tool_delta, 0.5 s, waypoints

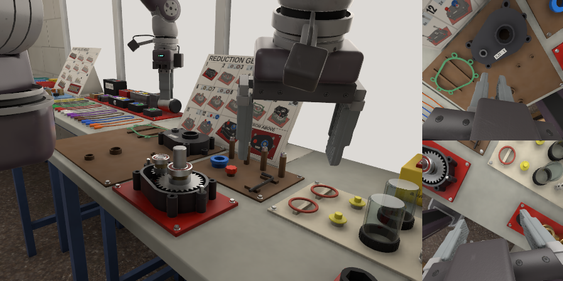R 94 111 331, 3 95 30, 99 0 -10, 94. L -122 132 839, 0 100 -1, -11 -1 -99, 18. Base. Camera 1168, 1 30 95, 100 -3 0

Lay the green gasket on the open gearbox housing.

R500500500500500500500 L442367505502499533500 B500500500
